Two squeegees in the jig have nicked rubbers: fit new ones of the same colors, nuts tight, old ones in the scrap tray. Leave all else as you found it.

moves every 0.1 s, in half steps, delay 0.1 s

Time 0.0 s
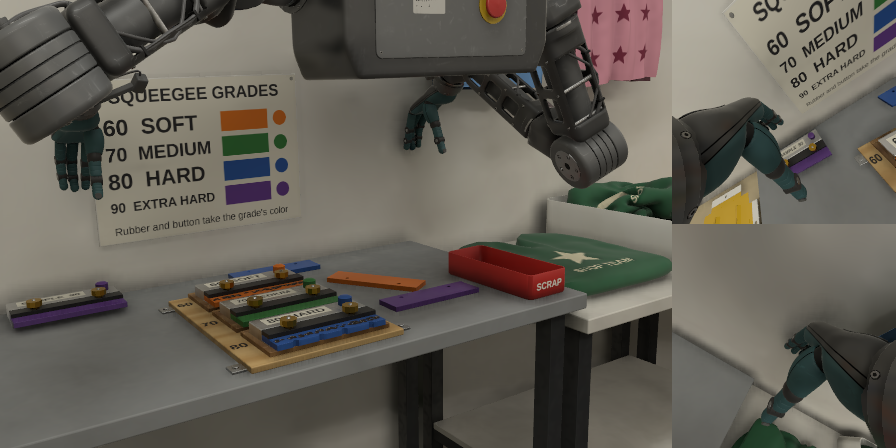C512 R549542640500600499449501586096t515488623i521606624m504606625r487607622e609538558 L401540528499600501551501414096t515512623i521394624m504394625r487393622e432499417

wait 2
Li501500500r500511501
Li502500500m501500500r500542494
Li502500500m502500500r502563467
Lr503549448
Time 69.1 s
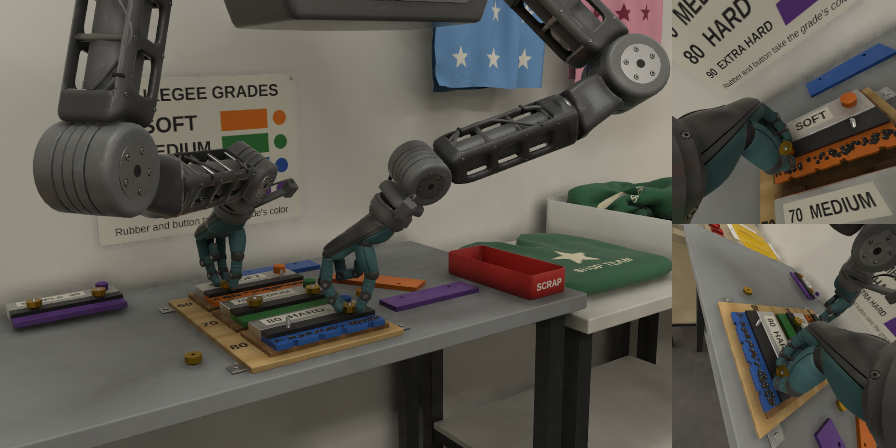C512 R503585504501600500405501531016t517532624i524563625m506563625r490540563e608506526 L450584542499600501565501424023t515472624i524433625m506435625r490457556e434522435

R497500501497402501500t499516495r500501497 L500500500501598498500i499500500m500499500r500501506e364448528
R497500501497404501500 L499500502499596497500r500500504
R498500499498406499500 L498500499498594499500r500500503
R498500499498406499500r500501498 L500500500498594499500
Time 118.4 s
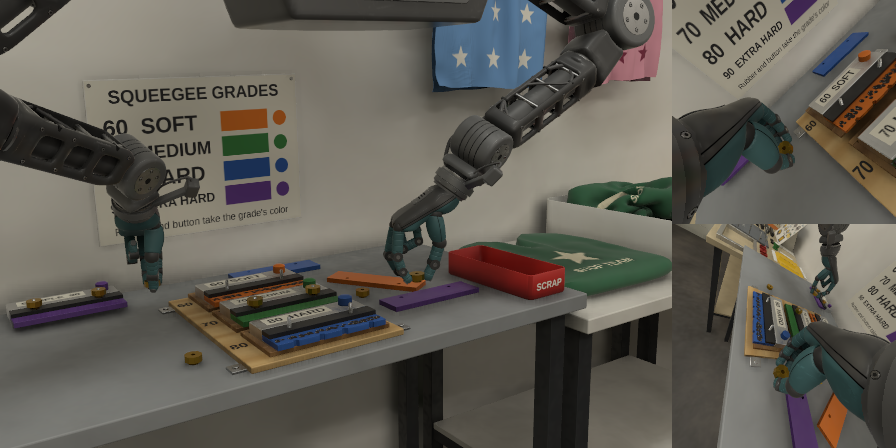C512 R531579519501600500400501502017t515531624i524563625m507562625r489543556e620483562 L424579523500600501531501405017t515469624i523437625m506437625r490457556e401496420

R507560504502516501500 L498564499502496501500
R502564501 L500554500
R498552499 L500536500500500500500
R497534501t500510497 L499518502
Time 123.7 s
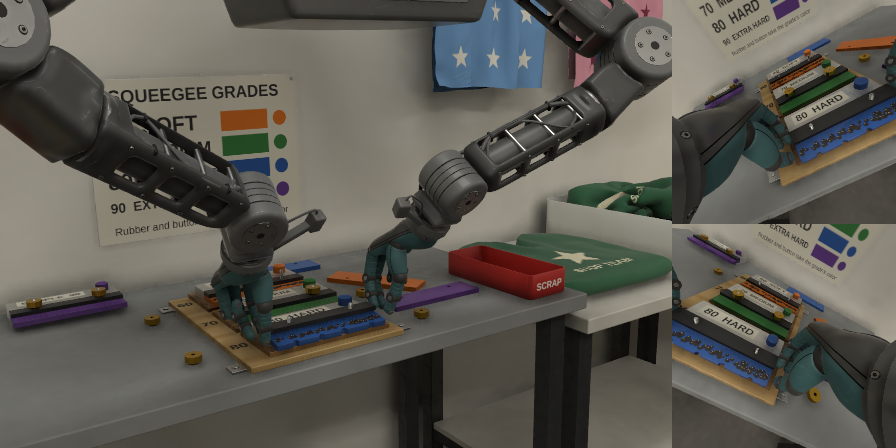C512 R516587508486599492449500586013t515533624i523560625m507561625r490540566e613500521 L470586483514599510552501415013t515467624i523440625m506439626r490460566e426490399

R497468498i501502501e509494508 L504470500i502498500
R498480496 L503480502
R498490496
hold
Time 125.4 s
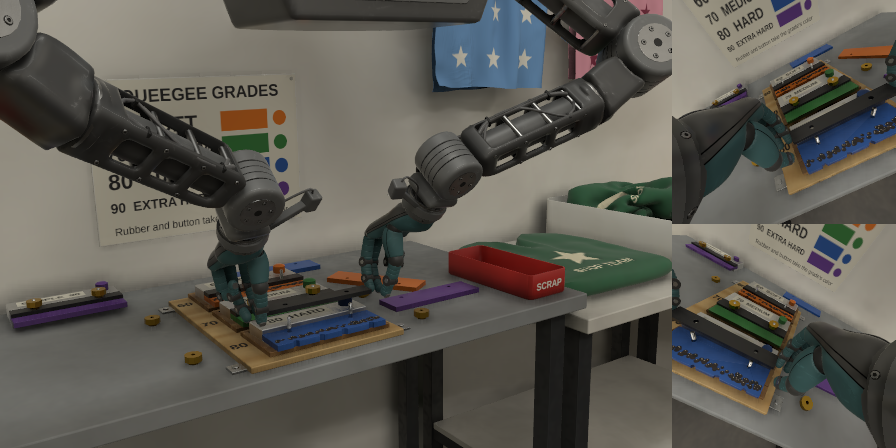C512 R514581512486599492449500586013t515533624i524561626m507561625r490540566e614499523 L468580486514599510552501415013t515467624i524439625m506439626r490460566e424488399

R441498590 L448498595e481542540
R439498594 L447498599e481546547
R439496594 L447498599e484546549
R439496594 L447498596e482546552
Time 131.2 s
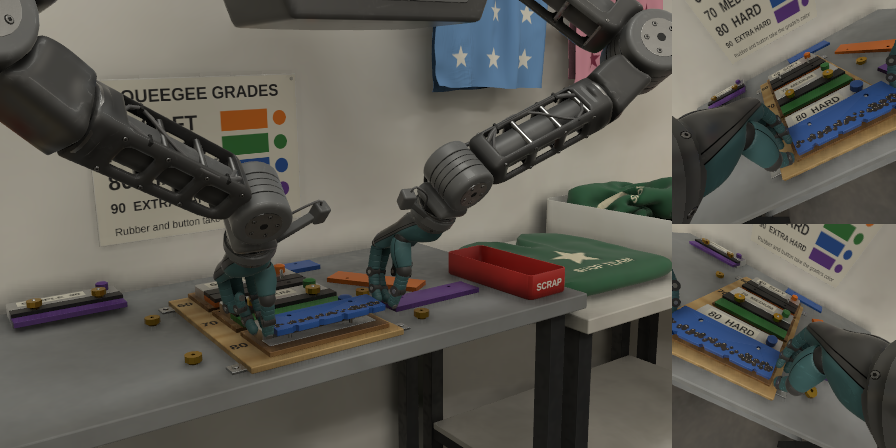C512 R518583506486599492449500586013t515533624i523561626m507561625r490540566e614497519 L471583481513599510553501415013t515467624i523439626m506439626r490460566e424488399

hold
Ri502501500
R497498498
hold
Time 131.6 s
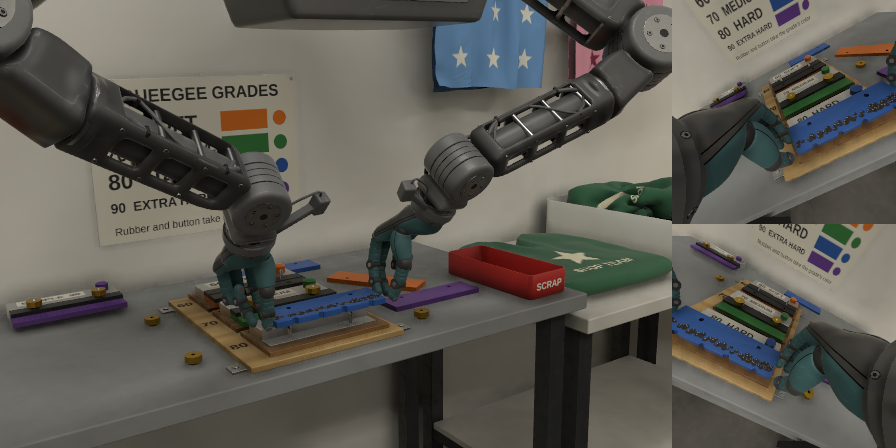C512 R518581506486599492449500586013t515533624i524561625m507561625r490540566e615496519 L471581481513599510552501415013t515467624i523439626m506439626r490460566e423487398

hold
Ri501502500
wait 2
R488498497i501502501 L496498502
R475498499 L485498502
R446498500 L456498504i502498500
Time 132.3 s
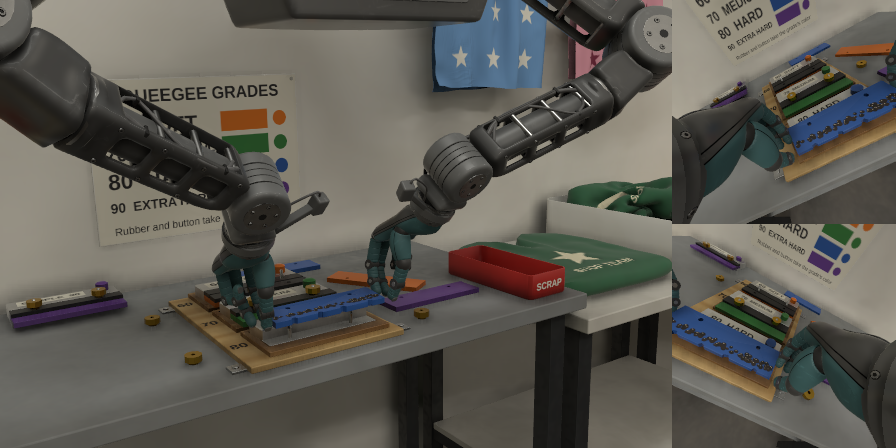C512 R517581506486599492449500586013t515533624i524561625m507561625r490540566e615496519 L471581481513599510552501415013t515467624i523439626m506439626r490460566e423487398

R422498502e456544476 L431498505
R406496502499498502500 L413496506501500498500
R406496502 L414498507
R430498500 L439498505i501498500
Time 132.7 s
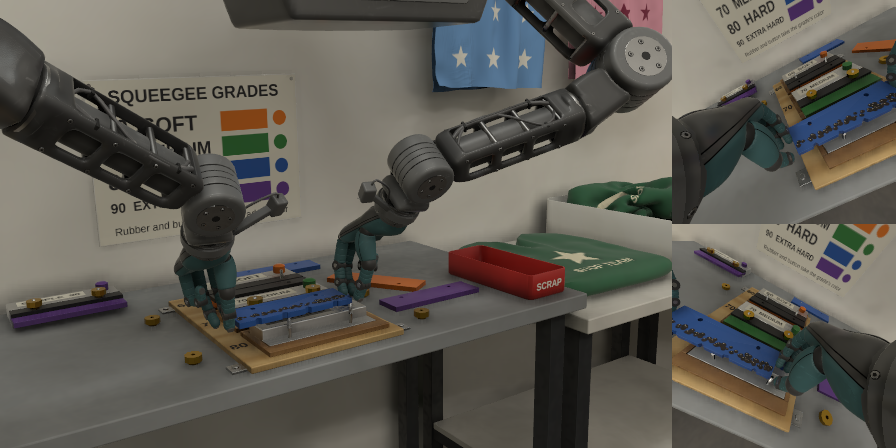C512 R505581507486599492449500586013t515533624i524561625m507561625r490540566e608503515 L459581481513599510553501415013t515467624i524439625m506439626r490460566e413482400

R456502499500498500500 L466502503
R481508500 L489510503
R492516498i500502501 L501516503
R497518498 L505516503
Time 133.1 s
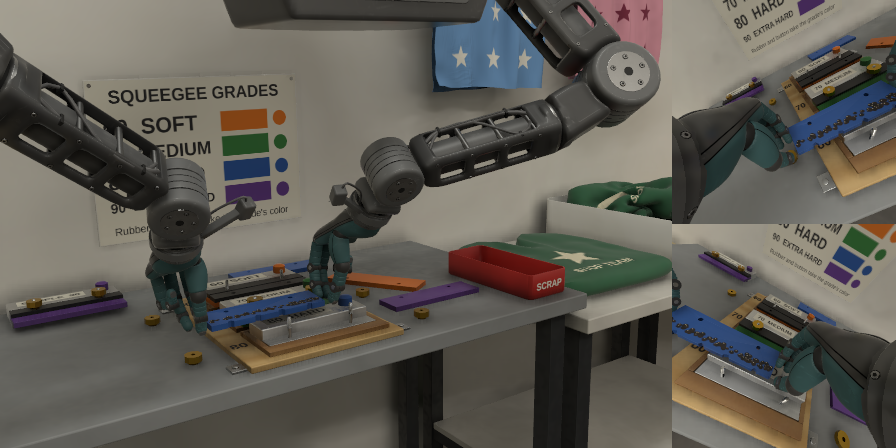C512 R495582508486599492449500586013t515533624i524561625m507561625r490540566e601508511 L449582482514599510553501415013t515467624i524438625m506439626r490460566e407478402

R497514498 L506514501
R497508498 L503508499
Ri501501500 L500504500i500499501
R502498501 L491500492e484492507
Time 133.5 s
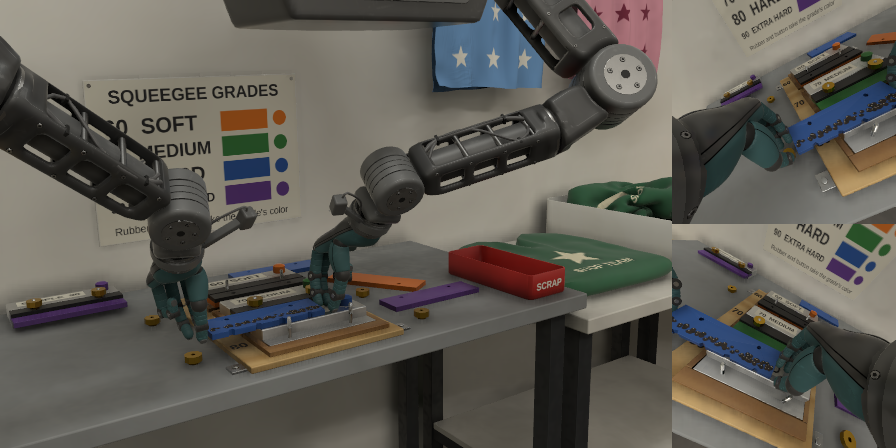C512 R495585508486599492449500586014t515533624i523562626m507561625r490540566e600509511 L449584482514599510553502415013t515467624i524438625m506439626r490460566e408480402

R507498504 L482500487
R509498505i501500499 L479498488i500501500
R506498501i500499499 L488496493
R504490500 L495488497
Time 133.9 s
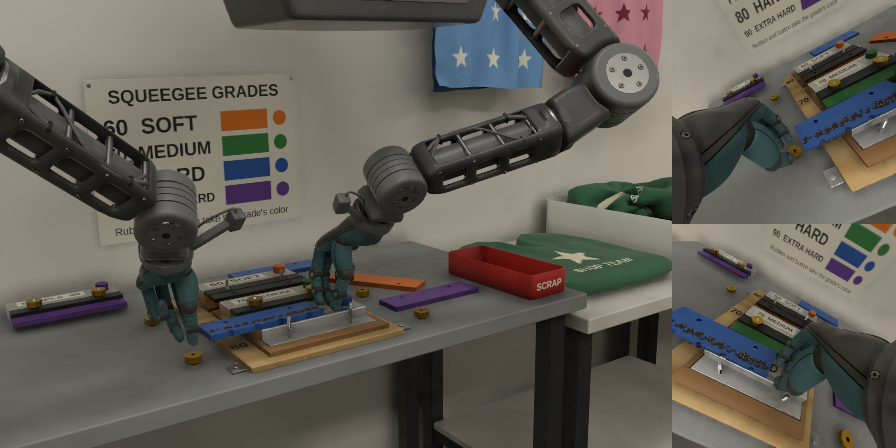C512 R496585508486599491448500586014t515533624i524562625m507561625r490540566e601509512 L446584480514598510553501415014t515467624i524438626m506439626r490460566e405478403

R500480500t500493500i499506500m500507500 L495478497499500502500
R493478496t500481500i500518500m500519500 L477470491496506507500
R482482491501500498500t500477500i500522500m500522500 L453464481494514513500
R455486478503500495500 L428462473491522518500
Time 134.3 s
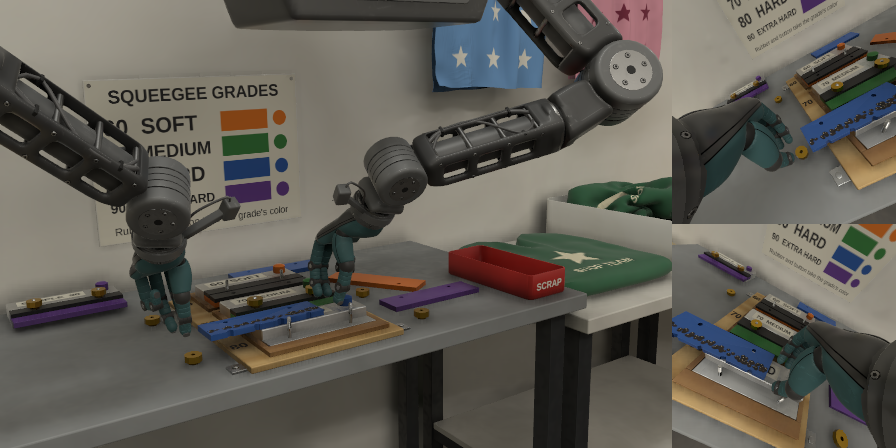C512 R496581508486599491448500586039t515521624i524574625m507574625r490540566e601508511 L443580478512599508550501414013t515467624i524438626m506439626r490460566e402474404

R426488465506500490500t500492500 L420464470490524520500
R403488451508500486500e398532434 L437474476491520515500
R396488447509502485500e383528434 L464486486494512510500
R405490452508502486500 L487496494
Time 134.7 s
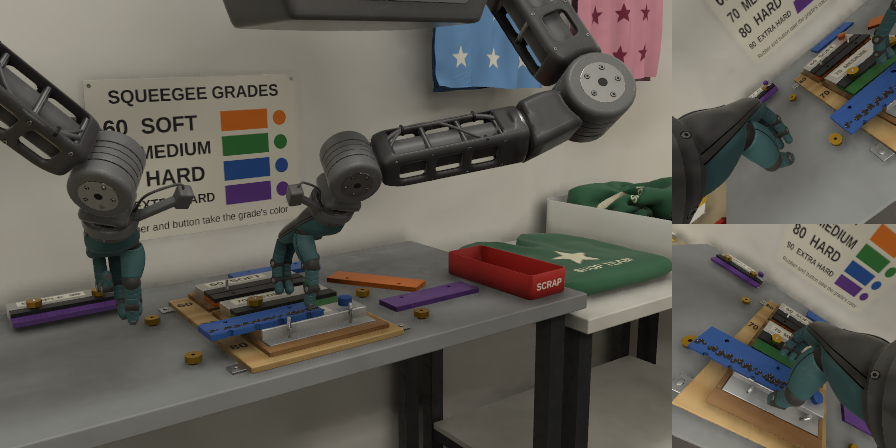C512 R481579500493600496449500586062t515508624i524585625m507585625r490540566e589512502 L429574473501600502537501407013t515467624i524438626m506439626r490460566e388460413

R418490458506500490500e401516466
R447494472504500493500e432516492
R472498488502500497500e463514508
Re488508509
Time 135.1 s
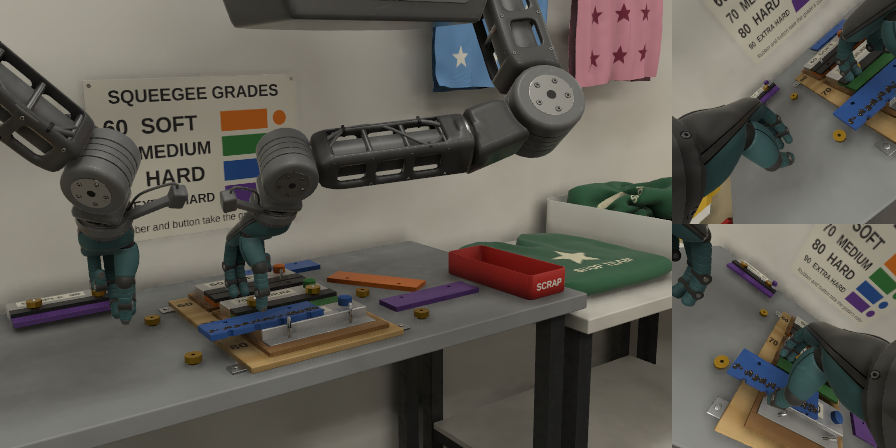C512 R467577494499600500449499586062t515508624i524585625m507585625r490540566e569516494 L428573473499600501536501407013t515467624i524438626m506439626r490460566e386458415

hold
R500500500
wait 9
Re498506508
R500504500501498498500e494510517
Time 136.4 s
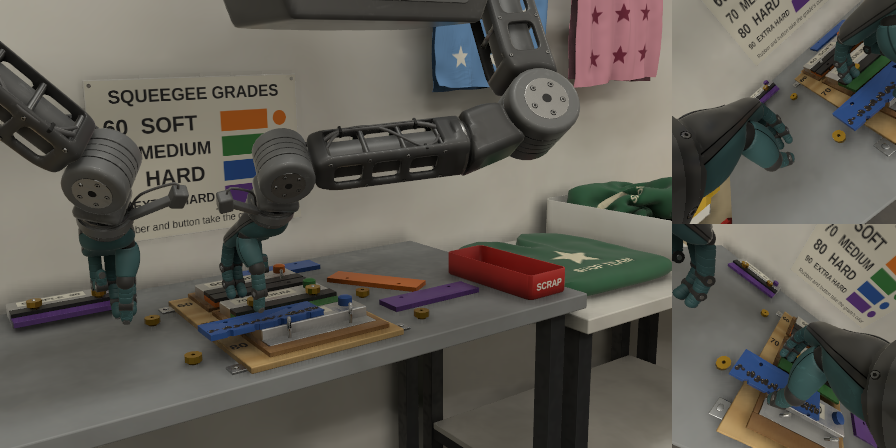C512 R466577493500600500449500586062t515508624i524585625m507585625r490540566e567517495 L428573473500600501536501407013t515467624i524438626m506439626r490460566e387458415

R500518500e491516527
R498534499498496499500e490514524
R498542499e491512518
R500540500
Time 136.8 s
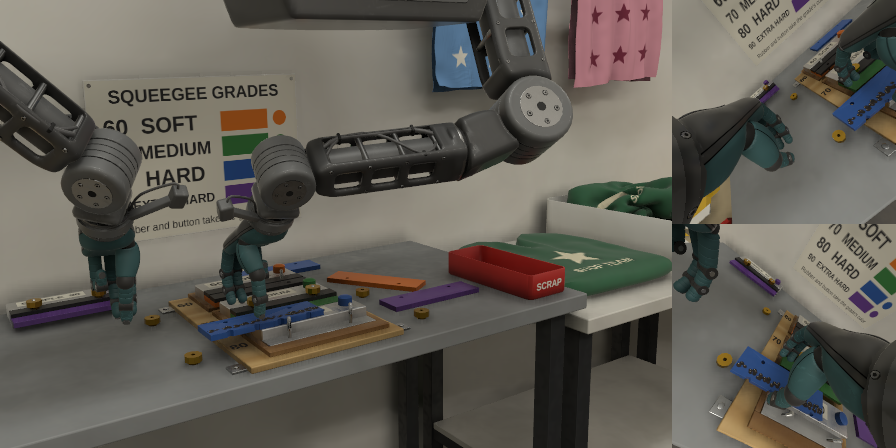C512 R466581493501600500448500585062t515508624i524585625m507585625r490540566e566520500 L428573473500600501536501407013t515467624i524438626m506439626r490460566e387458414

R500526500
hold
hold
Rt500508500i500493500m500494500
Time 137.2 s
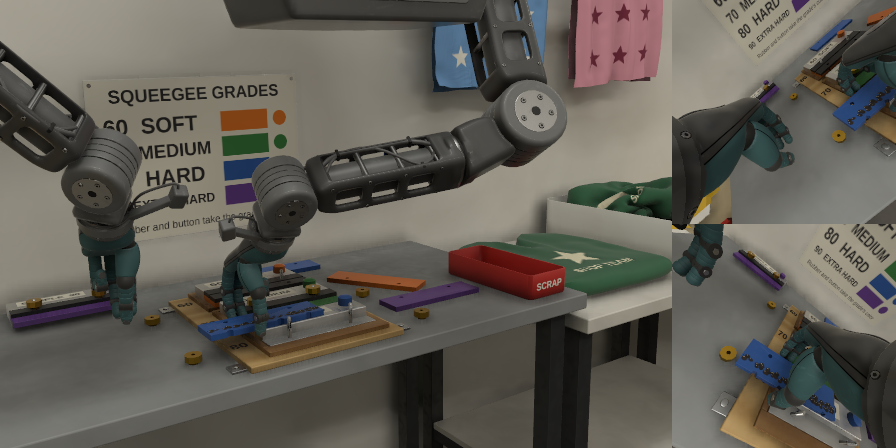C512 R466586493501600500447500585062t515508624i524585625m507585625r490540566e565520501 L428573473500600501536501407013t515467624i524438626m506439626r490460566e386458415

Rt500504500i500498500m500499500
R500502500t500509499i499496500m500497499r500500499
Rt500504500i500495500m500495500r500501500
Rt500504500m500495500r500501500
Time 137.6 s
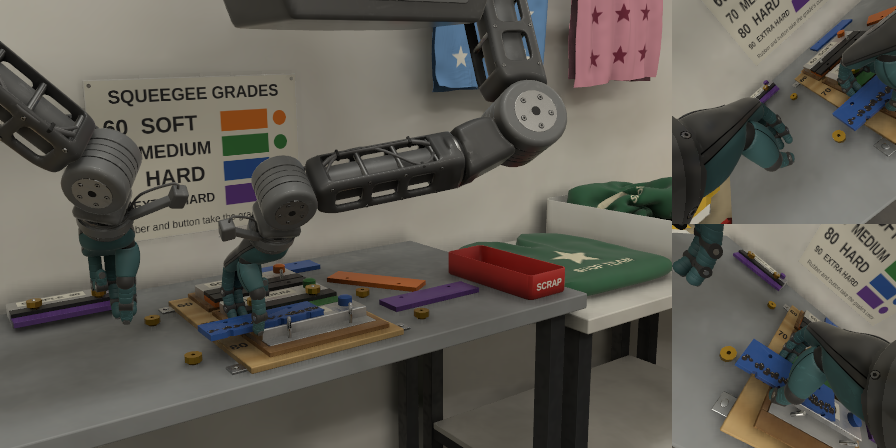C512 R466586493501600500447501585050t515516624i523580625m507581625r490540566e565520501 L428573473500600501536501407013t515467624i524438626m506439626r490460566e386458415

Rt500498500i500501500m500496500
Rt500505500i500499500m500499500r500499500
Rt501514498i499495499m500496499r500500497
Rt501521496i499491499m499493498
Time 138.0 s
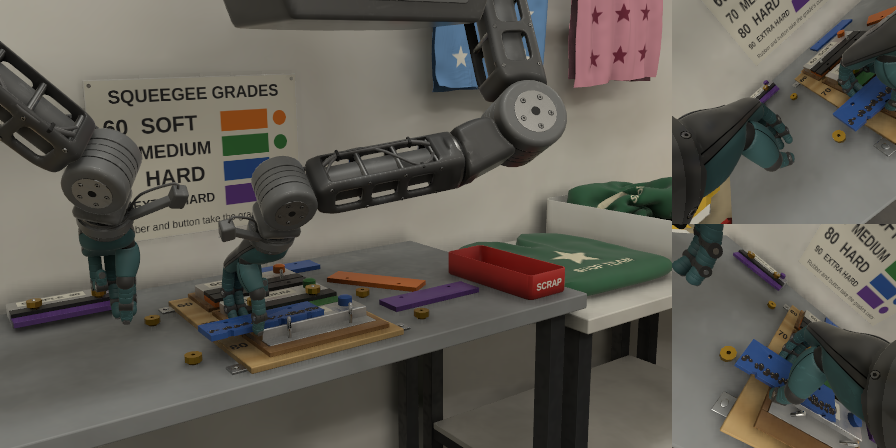C512 R466586493501600500447501585047t515516624i524579625m507578625r490540566e565520501 L428573473500600501536501407013t515467624i524438626m506439626r490460566e386458415

Rt501518496r500500497
Rt501519496i499489499m500490498r500500497
Rt501518497
Rr500500497
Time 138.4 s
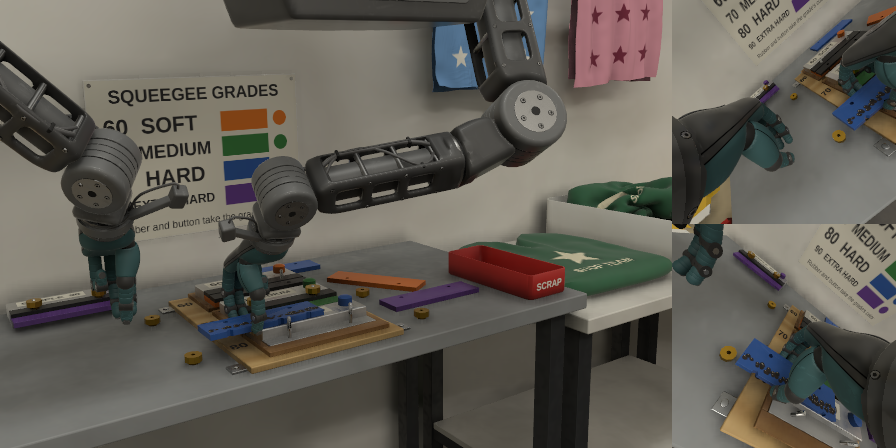C512 R466586493501600500447501585045t515518624i523578625m506578625r490541561e565520501 L428573473500600501536501407013t515467624i524438626m506439626r490460566e386458415

hold
Rm499491498r500501497
hold
R500494500
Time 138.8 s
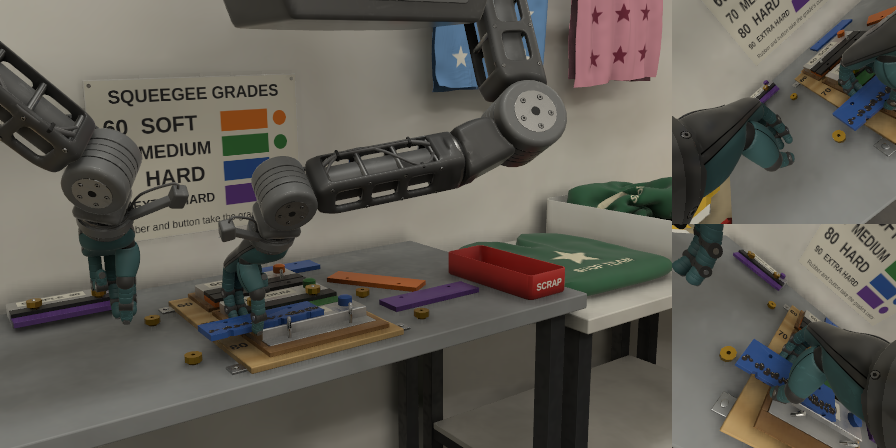C512 R466586493501600500447500585045t515518624i523577625m506578625r490541559e565520501 L428573473500600501536501407013t515467624i524438626m506439626r490460566e386458415

R500478500r500501498
R501462498
R503452499
R505454503500502500500
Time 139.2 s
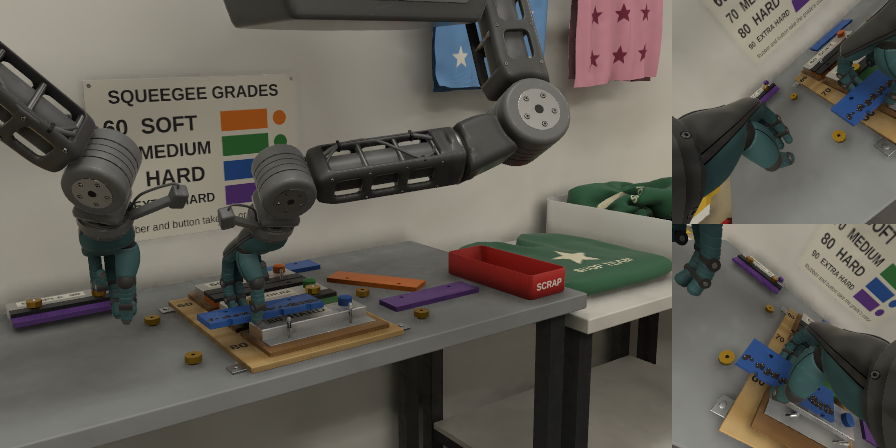C512 R466581493501600500447501585045t515518624i523577625m506578625r490543556e566520500 L428573473500600501536501407013t515467624i524438626m506439626r490460566e386458415

R520468517502510501500
R540484531503518499500
R567496547501528498500
R583496559500534500500
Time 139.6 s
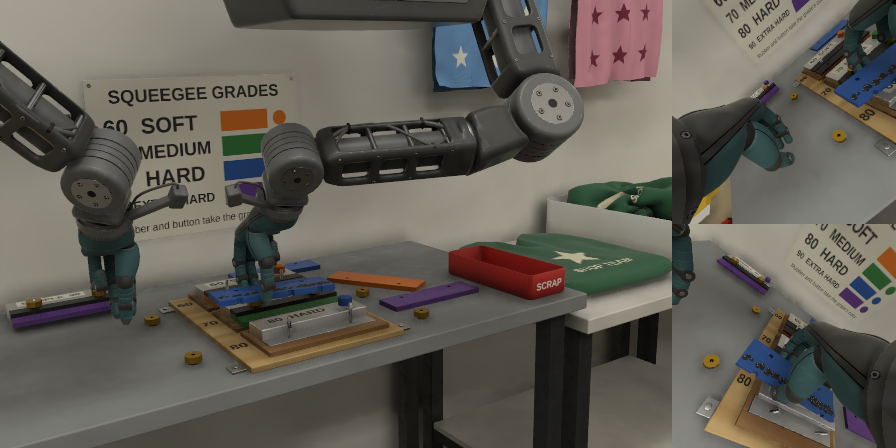C512 R472576497500600500454500589045t515518624i523577625m506578625r490543556e570518499 L428573473500600501536501407013t515467624i524438626m506439626r490460566e386458415

R595498567500540500500
R599498569500542500500e568480515
R596498569501542498500
R596498569501540498500
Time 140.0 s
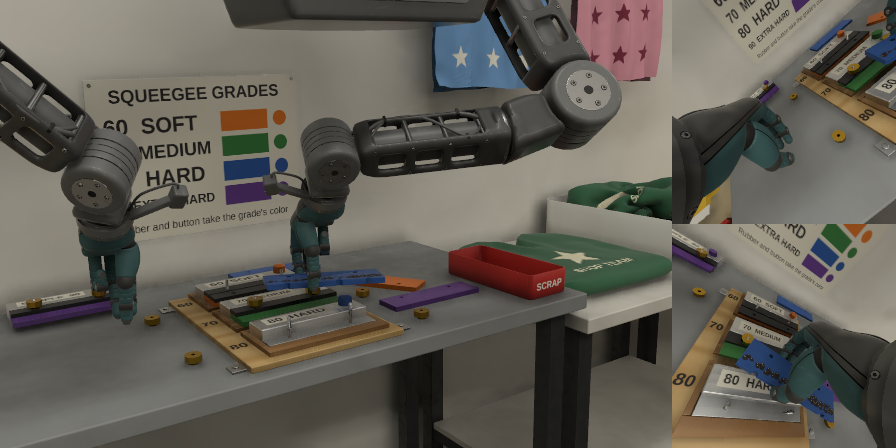C512 R490575510500600499480501598045t515518624i523577625m506578625r490543556e583515501 L428573473500600501536501407013t515467624i524438626m506439626r490460566e386458415

R596498569501540498500
R599498569501542498500
R598496570503542499500e555466517
R598496570503540499500e553466520
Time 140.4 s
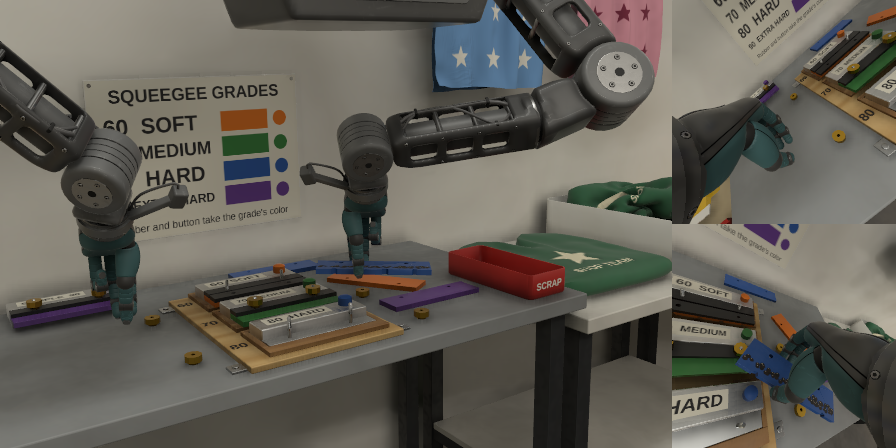C512 R510575524501600500509500600045t515518624i523577625m506578625r490543556e596509504 L428573473500600501536501407013t515467624i524438626m506439626r490460566e386458415

R596498569500540500500e551464519
R597498568500542500500e547462514 L500500500
R597496568501542498500
R598496570501540498500
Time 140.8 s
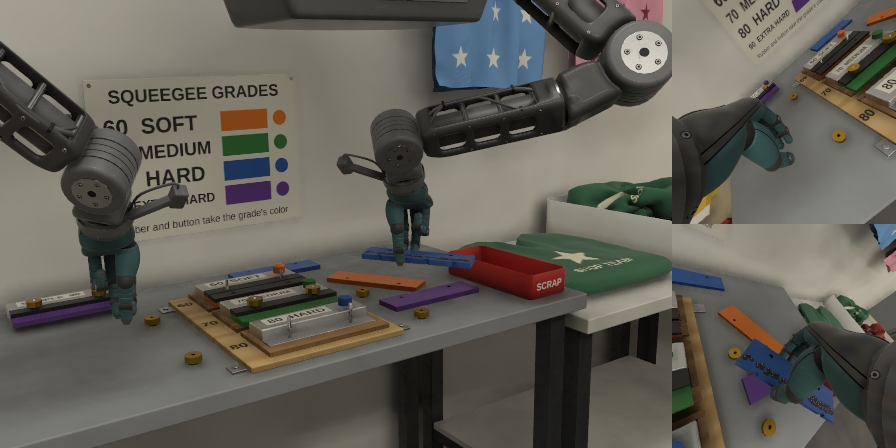C512 R529574538500600500537500593045t515518624i523577625m506578625r490543556e607501508 L428573473500600501536501407013t515467624i524438626m506439626r490460566e386458415

R598496570501540498500
R598498570501540498500e535462512
R596498569501542498500e531466511
R596496569500542500500e525468508
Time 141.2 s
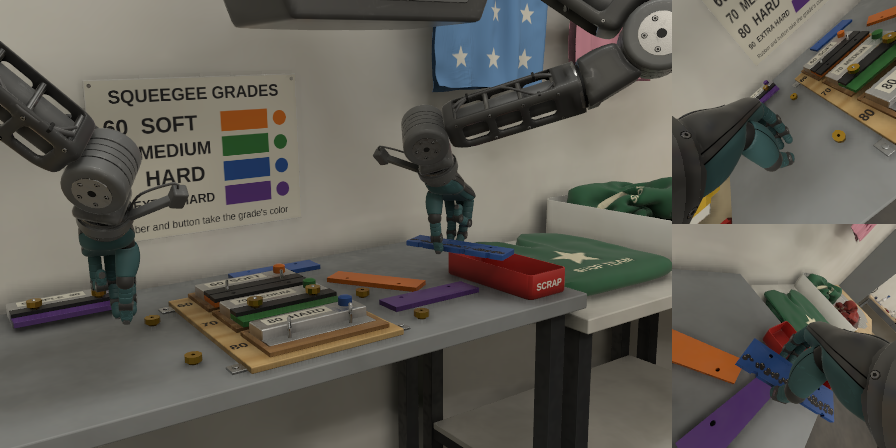C512 R549574552501600500561500579045t515518624i523577625m506578625r490543556e614493510 L428573473500600501536501407013t515467624i524438626m506439626r490460566e386458415

R594496568500540500500e521470503
R590496564501538498500e514476499
R573498553501530498500e507484500
R551498535501520498500e504490498
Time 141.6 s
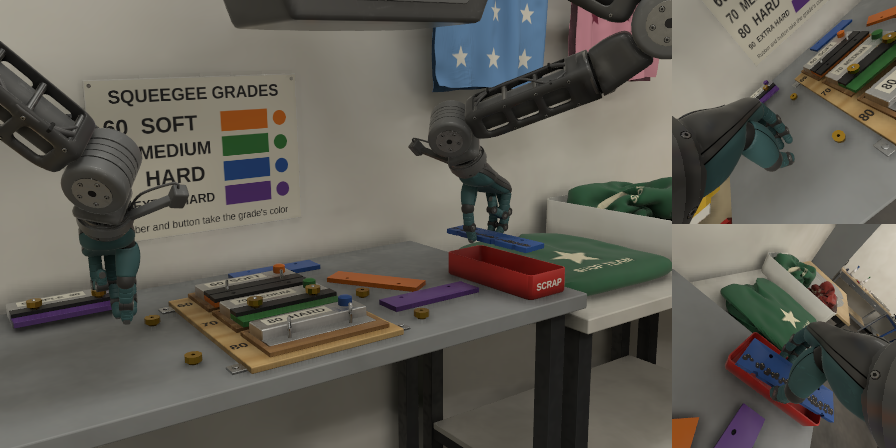C512 R568573565500600500580500559045t515518624i523577625m506578625r490543556e619487511 L429573473500600501536501407013t515467624i524438626m506439626r490460566e386458415

R526500518501510498500
R509500508
hold
hold
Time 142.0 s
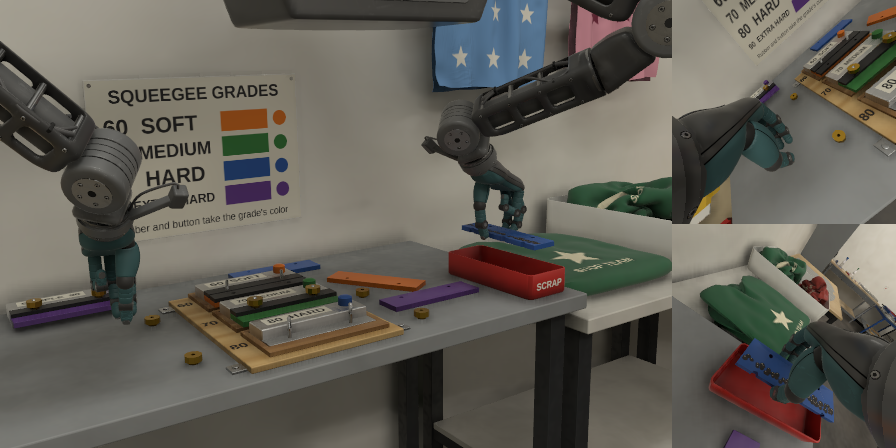C512 R573573569501600500584499554045t515518624i523577625m506578625r490543556e620485511 L428573473500600501536501407013t515467624i524438626m506439626r490460566e386458415

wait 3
R502498497500502500500
R502500492502506501500
R504506489510506503500
R506516487517506506500
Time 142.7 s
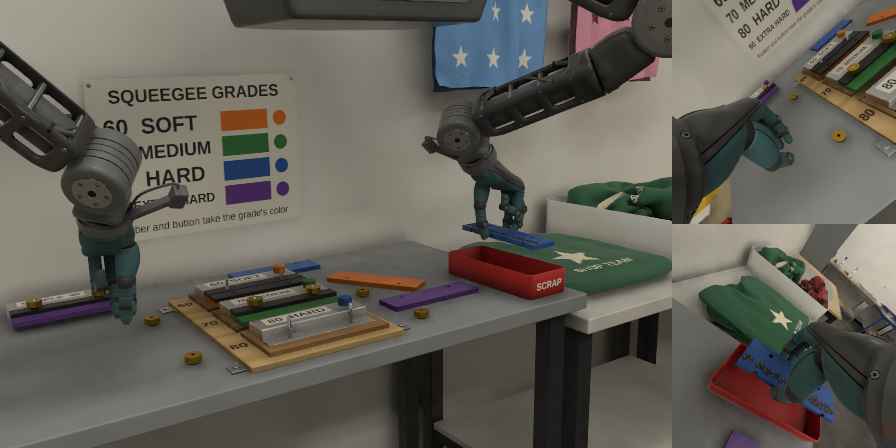C512 R573573568501600501585499553045t515518624i523577625m506578625r490543556e619485510 L428573473500600501536501407013t515467624i524438626m506439626r490460566e386458415

R506526490527502509500e511482502
R504532493535502512500e515486518
R503534495539500512500e507494511
R501532494535500512500e493504489
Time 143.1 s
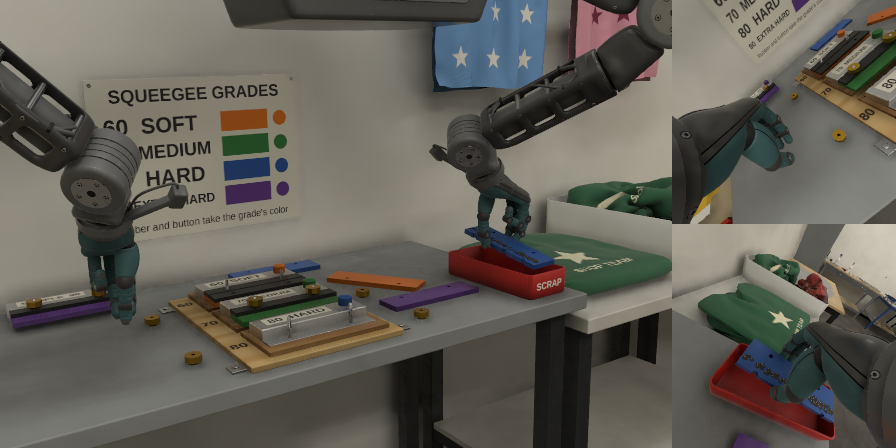C512 R574578567495598518586495550045t515518624i523577625m506578625r490543556e620483509 L428573473500600501536501407013t515467624i524438626m506439626r490460566e386458415

R500522493525500508500e490506485
R499512497513500506500t500515497i500493499m500494498
R500504500505500503500t500505500i500498500m500498500
Rt500499500i500501500m500501500
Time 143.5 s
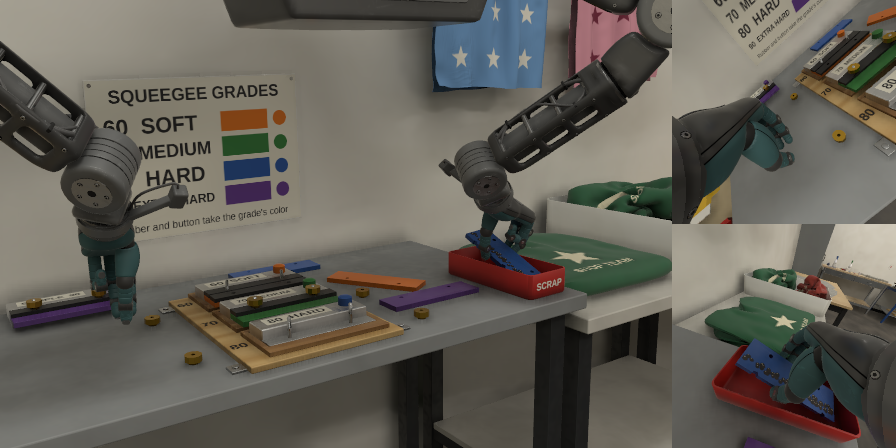C512 R573582567489593536587491549045t515518624i523577625m506578625r490543556e619484507 L428573473500600501536501407013t515467624i524438626m506439626r490460566e386458414

Rt501497500i500503500m500503500
Rt501496500i500504500m500504500
hold
Ri500501500m500501500r500499504
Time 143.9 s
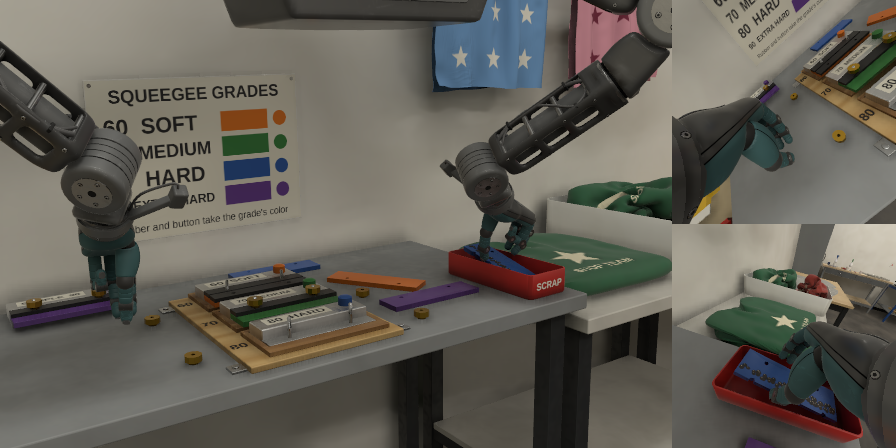C512 R573583567489592536587491549052t515514625i523581625m506581625r490543556e619484507 L428573473500600501536501407013t515467624i524438626m506439626r490460566e387458414

Rt500499500r500499505
Rr500499505
Rr500499505
Rr500499505
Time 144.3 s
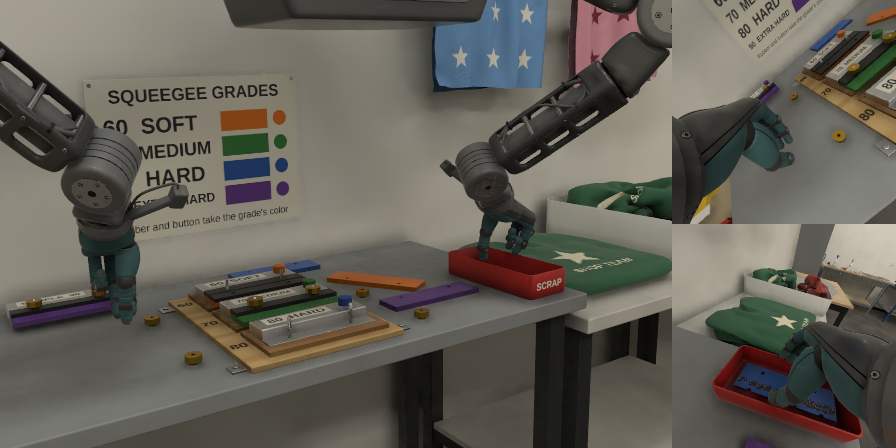C512 R573583567489593536587491549055t515512625i523582625m506582625r490541561e619484507 L428573473500600501536501407013t515467624i524438626m506439626r490460566e387458414

R499494502493500496500
R499486502485500493500
R499472506471500490500r500500501
R498464508461500488500e516494531
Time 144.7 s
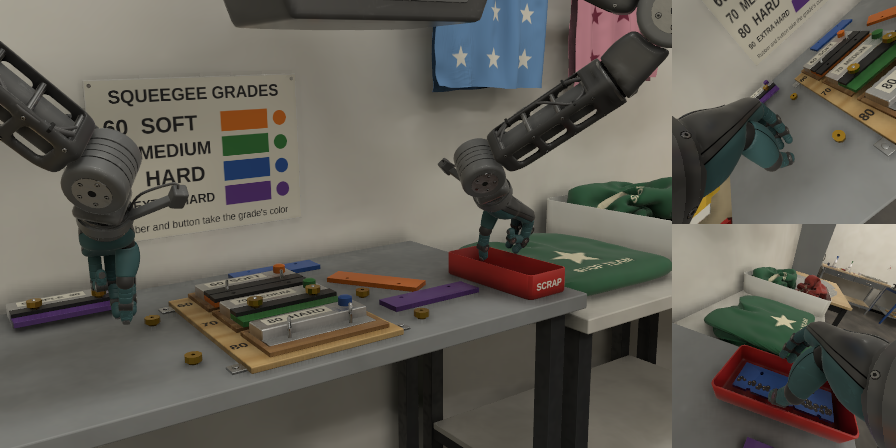C512 R573582567491594532587491549055t515512625i523582625m506582625r490540565e620483508 L428573473500600501536501407013t515467624i524438626m506439626r490460566e387458414

R497460510456500488500e514500539
R492466509461496488500t500496500i500503500m500503500e508510537
R474480508475490492500e498522534
R451494512489480496500
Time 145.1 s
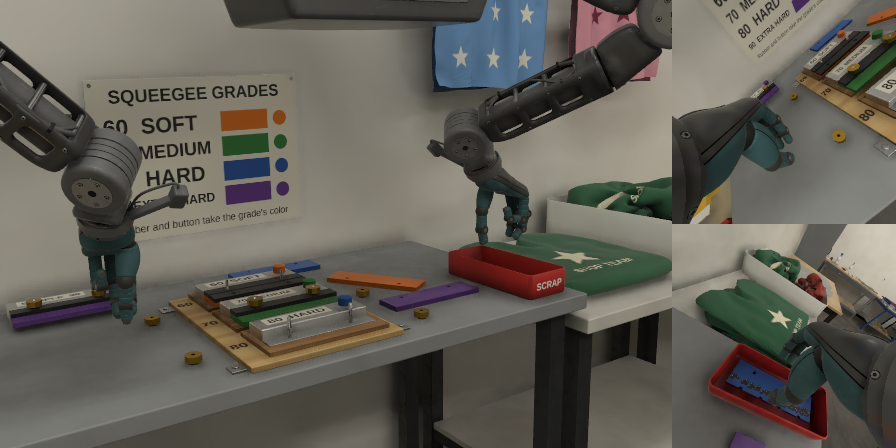C512 R573575567498600508586497550055t515512625i523582625m506582625r490540566e622483514 L428573473500600501536501407013t515467624i524438626m506439626r490460566e386458415

R421502518497468498500t500499500
R399506524498458499500
R385508524500452500500
R382510525499450502500e461562553
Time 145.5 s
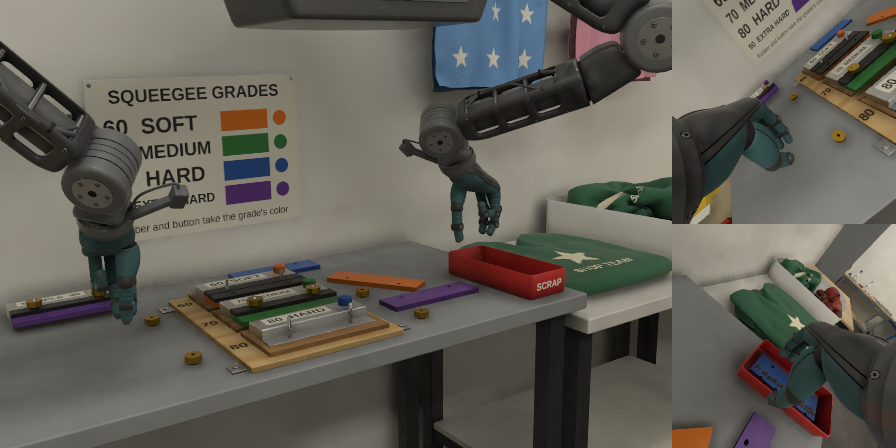C512 R559574570501600500574499567061t515509625i524585625m506585625r490540566e618493522 L429573473500600501536501407013t515467624i524438626m506439626r490460566e386458415

R384510526499450502500e458560554
R386508527500450500500e453556551
R384508526500450500500e449554546
R382508525499450502500e444548546
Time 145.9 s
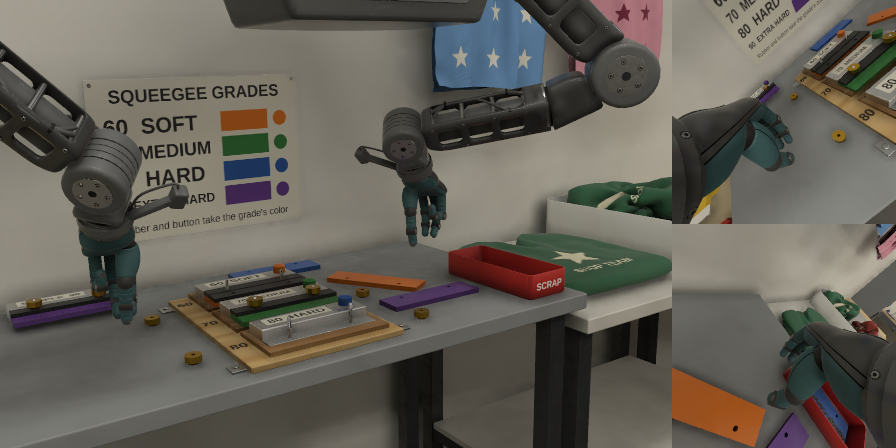C512 R536576576501600500547500588061t515509625i524585625m506585625r490540566e610505532 L428573473500600501536501407013t515467624i524438626m506439626r490460566e386458415

R382508525499450502500e444546546
R384508526501450503500e442540547
R384508526501452503500e439536547
R384508526499452502500
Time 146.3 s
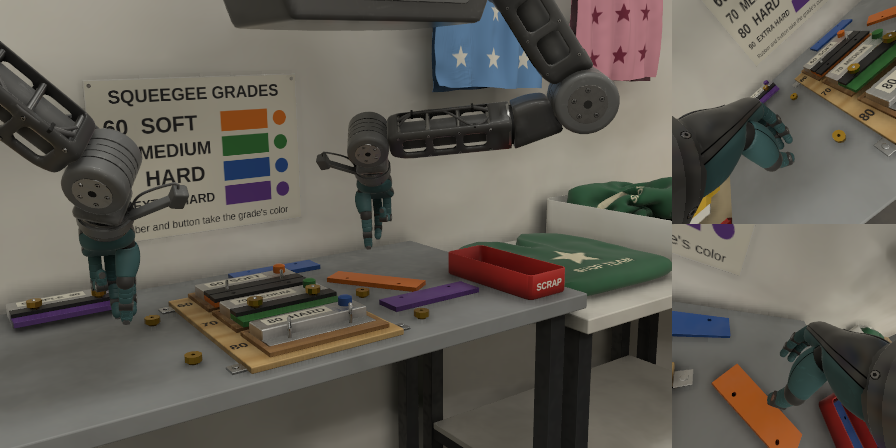C512 R512578581501600500514500599061t515509625i524585625m506585625r490540566e598515541 L428573473500600501536501407013t515467624i524438626m506439626r490460566e386458415

R384508526499450502500
R384508526499450502500
R386506527499452502500
R390506525499454502500
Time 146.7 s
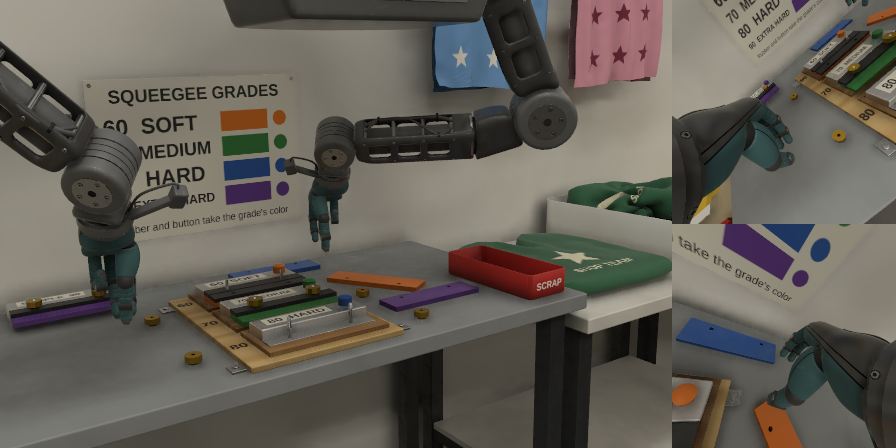C512 R489580586501600500479500598061t515509625i523585625m506585625r490540566e585521551 L428573473500600501536501407013t515467624i524438626m506439626r490460566e387458414

R409506520500462500500
R433506514500470500500e458502538
R464502509499484502500
R488500504
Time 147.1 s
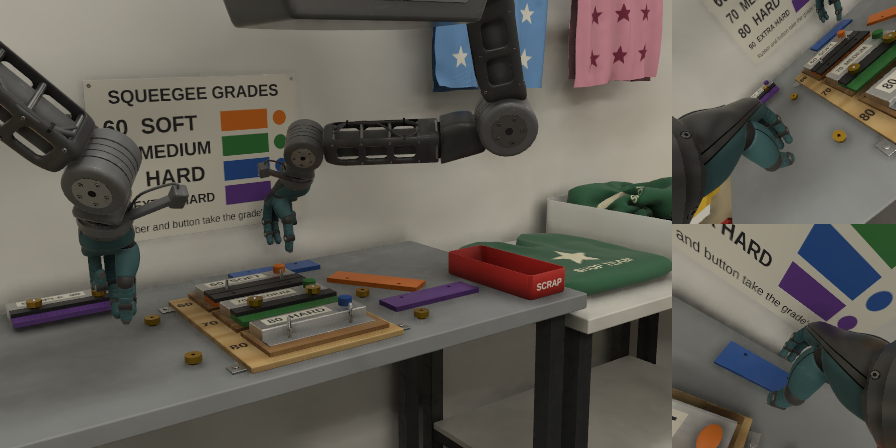C512 R471581590501600500456501590061t515509625i523585625m506585625r490540566e572523559 L428573473499600501536501407013t515467624i524438626m506439626r490460566e387458415

R500500500
R501502498500500500500
hold
R500500500
